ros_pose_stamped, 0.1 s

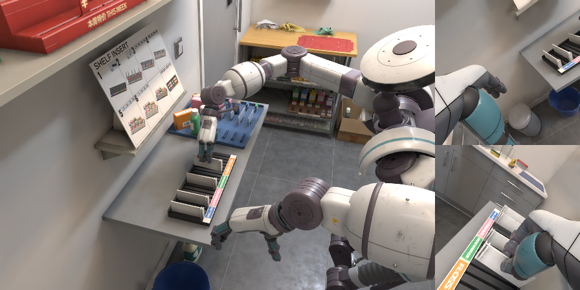R 723 24 102, -1 9 -100, -3 100 9, 0, tips 21 50 153, 29 68 154, 5 67 155. L 438 505 262, 0 0 -100, -100 0 0, 119, tips 22 14 152, 30 -130 154, 6 -130 154. Base. Camera 342 1014 972, 26 -75 -61, -95 -33 0
right_pose: {position: {x: 0.7231, y: 0.0244, z: 0.1020}, orientation: {x: 0.017, y: -0.999, z: -0.046, w: 0.002}}
right_gripper: {position: 0.0000}
right_thumb: {thumb_x: 0.0213, thumb_y: 0.0501, thumb_z: 0.1532}
right_index: {index_x: 0.0294, index_y: 0.0680, index_z: 0.1543}
right_middle: {middle_x: 0.0050, middle_y: 0.0667, middle_z: 0.1545}
left_pose: {position: {x: 0.4384, y: 0.5051, z: 0.2624}, orientation: {x: 0.707, y: -0.707, z: 0.000, w: 0.000}}
left_gripper: {position: 0.1190}
left_thumb: {thumb_x: 0.0215, thumb_y: 0.0137, thumb_z: 0.1519}
left_index: {index_x: 0.0299, index_y: -0.1297, index_z: 0.1536}
left_middle: {middle_x: 0.0058, middle_y: -0.1302, middle_z: 0.1545}
base: {forward: 0.0000, left: 0.0000, turn_left: 0.000}

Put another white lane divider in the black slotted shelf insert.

right_pose: {position: {x: 0.7225, y: 0.0253, z: 0.1020}, orientation: {x: 0.022, y: -0.999, z: -0.046, w: 0.002}}
right_thumb: {thumb_x: 0.0242, thumb_y: 0.0747, thumb_z: 0.1436}
right_index: {index_x: 0.0287, index_y: 0.0538, index_z: 0.1488}
right_middle: {middle_x: 0.0065, middle_y: 0.0578, middle_z: 0.1509}
left_pose: {position: {x: 0.4385, y: 0.5057, z: 0.2621}, orientation: {x: 0.707, y: -0.707, z: 0.000, w: 0.001}}
